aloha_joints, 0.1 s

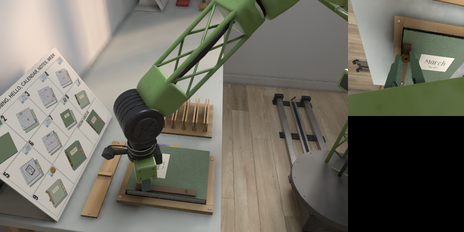R joints -6 57 73 0 50 -169, 1039 106 44, 0 0 -100, -8 -100 0, 19. Torso joints 634. Base. Camera 1116 551 659, -25 -72 -64, -95 32 1
[-0.108, 1.000, 1.277, -0.001, 0.868, -2.958, 0.18, 0.634, 0.000, 0.000, 0.000]

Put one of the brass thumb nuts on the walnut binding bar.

[-0.108, 1.004, 1.278, -0.001, 0.863, -2.957, 0.00, 0.634, 0.000, 0.000, 0.000]
